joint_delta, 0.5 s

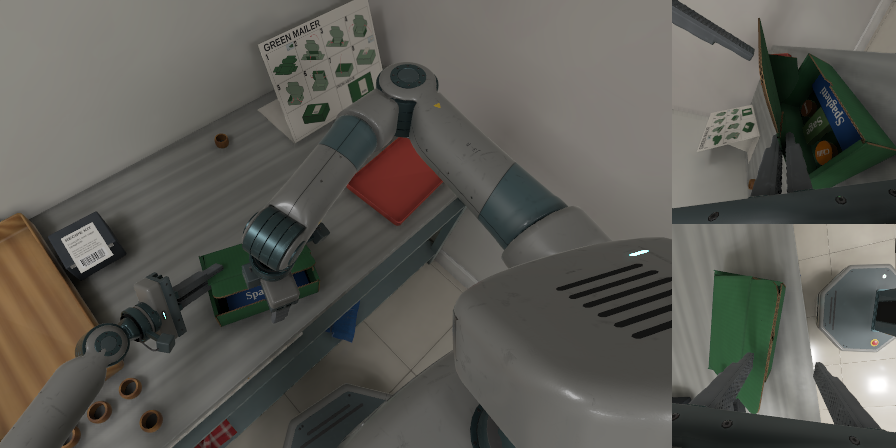R joints 87 9 -95 124 -103 88 34, 416 58 213, 12 4 -99, -98 14 -12, 90. L joints 35 57 -63 111 111 -23 -122, 547 122 137, 31 -87 -38, -56 15 -81, 7. Torso joints 798. Base. Camera 127 155 961, 41 -34 -85, -54 -84 7

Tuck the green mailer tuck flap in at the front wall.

R498420490414505518494500 L502500498499499497502493 B500500500
